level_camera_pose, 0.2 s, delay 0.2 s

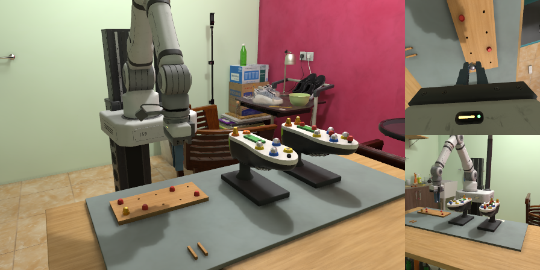R -71 318 759, 0 100 1, -32 -1 95, 14. Base. Camera 445, -1 30 95, 100 2 0
R482580440500600501468499595014 B500500500

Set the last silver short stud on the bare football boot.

R506570439500600501432500573000
